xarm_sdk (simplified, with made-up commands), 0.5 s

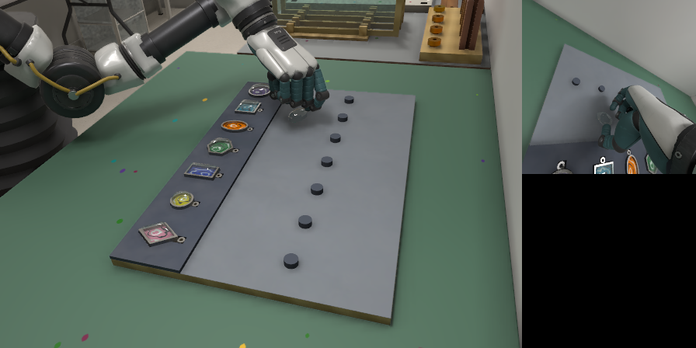R 564 -308 28, 0 0 -100, 46 -89 0, 18, tips 17 24 106, 17 70 108, 6 44 74, -10 40 66, -21 39 60. Base. Camera 308 -923 380, 23 78 -59, 94 -34 -8
arm.set_servo_cartesian([563.8, -307.9, 27.7, 179.9, 0.3, 27.4])
arm.set_gripper_position(157)
arm.move_thumb(17.1, 24.1, 106.3)
arm.move_index(17.0, 69.8, 108.0)
arm.move_middle(6.5, 44.0, 74.3)
arm.move_ring(-9.7, 40.2, 66.2)
arm.move_little(-21.2, 39.2, 59.8)
base.move(0.0, 0.0, 0.0)

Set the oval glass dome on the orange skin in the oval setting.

arm.set_servo_cartesian([564.1, -310.1, 11.4, 179.9, 0.3, 27.4])
arm.set_gripper_position(149)
arm.move_thumb(17.1, 26.5, 106.3)
arm.move_index(17.0, 67.3, 108.0)
arm.move_middle(6.5, 44.0, 74.4)
arm.move_ring(-9.7, 40.2, 66.4)
arm.move_little(-20.6, 39.2, 59.2)
